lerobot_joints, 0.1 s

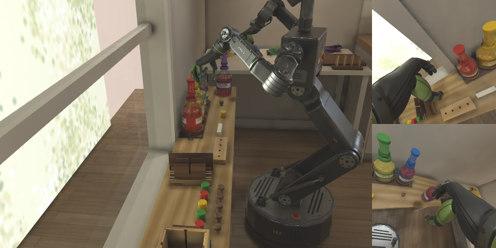R joints 119 35 -87 134 -93 98 -73, 349 -93 332, -2 1 -100, 98 -18 -2, 57, tips 15 11 125, 23 83 125, 6 83 126, -10 40 66, -22 40 59. L joints 110 100 -79 125 80 -90 41, 344 448 332, 0 -1 -100, -95 -32 0, 55, tips 15 -12 124, 23 -82 126, 7 -82 126, -10 -40 66, -22 -39 59. Torso joints 386. Base. Camera -291 1777 825, 44 -79 -44, -88 -47 -4
{"right_j1.pos": 119.0, "right_j2.pos": 35.4, "right_j3.pos": -87.0, "right_j4.pos": 134.2, "right_j5.pos": -93.3, "right_j6.pos": 98.4, "right_j7.pos": -72.7, "right_grip.pos": 59, "right_thumb_x.pos": 14.6, "right_thumb_y.pos": 11.2, "right_thumb_z.pos": 124.7, "right_index_x.pos": 23.2, "right_index_y.pos": 82.9, "right_index_z.pos": 125.3, "right_middle_x.pos": 6.1, "right_middle_y.pos": 82.5, "right_middle_z.pos": 125.6, "right_ring_x.pos": -9.6, "right_ring_y.pos": 40.1, "right_ring_z.pos": 66.1, "right_little_x.pos": -21.8, "right_little_y.pos": 39.6, "right_little_z.pos": 59.1, "left_j1.pos": 109.9, "left_j2.pos": 100.2, "left_j3.pos": -78.7, "left_j4.pos": 125.2, "left_j5.pos": 80.3, "left_j6.pos": -89.8, "left_j7.pos": 41.4, "left_grip.pos": 58, "left_thumb_x.pos": 15.4, "left_thumb_y.pos": -11.6, "left_thumb_z.pos": 124.4, "left_index_x.pos": 23.4, "left_index_y.pos": -81.7, "left_index_z.pos": 125.6, "left_middle_x.pos": 6.5, "left_middle_y.pos": -82.2, "left_middle_z.pos": 125.7, "left_ring_x.pos": -10.2, "left_ring_y.pos": -39.9, "left_ring_z.pos": 65.8, "left_little_x.pos": -21.7, "left_little_y.pos": -39.4, "left_little_z.pos": 59.2, "t1.pos": 386.0, "forward.pos": 0.0, "left.pos": 0.0, "turn_left.pos": 0.0}

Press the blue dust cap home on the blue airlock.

{"right_j1.pos": 119.1, "right_j2.pos": 35.4, "right_j3.pos": -87.0, "right_j4.pos": 134.1, "right_j5.pos": -93.2, "right_j6.pos": 98.5, "right_j7.pos": -72.7, "right_grip.pos": 59, "right_thumb_x.pos": 14.7, "right_thumb_y.pos": 11.1, "right_thumb_z.pos": 124.7, "right_index_x.pos": 23.2, "right_index_y.pos": 82.9, "right_index_z.pos": 125.3, "right_middle_x.pos": 6.1, "right_middle_y.pos": 82.4, "right_middle_z.pos": 125.6, "right_ring_x.pos": -9.6, "right_ring_y.pos": 40.1, "right_ring_z.pos": 66.2, "right_little_x.pos": -21.7, "right_little_y.pos": 39.6, "right_little_z.pos": 59.2, "left_j1.pos": 112.0, "left_j2.pos": 100.7, "left_j3.pos": -80.6, "left_j4.pos": 125.3, "left_j5.pos": 79.6, "left_j6.pos": -90.3, "left_j7.pos": 41.3, "left_grip.pos": 57, "left_thumb_x.pos": 15.3, "left_thumb_y.pos": -10.8, "left_thumb_z.pos": 124.5, "left_index_x.pos": 23.3, "left_index_y.pos": -81.5, "left_index_z.pos": 125.6, "left_middle_x.pos": 6.3, "left_middle_y.pos": -82.1, "left_middle_z.pos": 126.3, "left_ring_x.pos": -10.2, "left_ring_y.pos": -40.0, "left_ring_z.pos": 65.3, "left_little_x.pos": -21.5, "left_little_y.pos": -39.7, "left_little_z.pos": 59.2, "t1.pos": 385.7, "forward.pos": 0.3, "left.pos": -0.1, "turn_left.pos": 0.0}
